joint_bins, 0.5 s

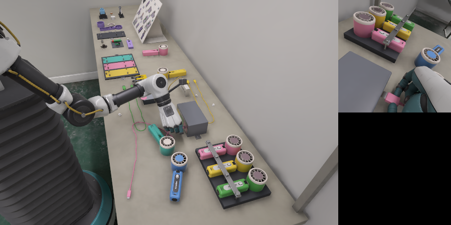R joints 23 12 66 -26 -90 120, 481 -445 26, 28 -7 -96, -47 -88 -7, 4, tips 19 33 107, 18 59 108, 6 45 62, -10 44 56, -22 42 51. Torso joints 410. Base. Camera -53 -886 729, 55 51 -66, 69 -72 1

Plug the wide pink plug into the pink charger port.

129 128 126 128 129 128 0 128 128 128 129 128 127 128 128 128 128 128 128 128 128 128 128 128 128 128
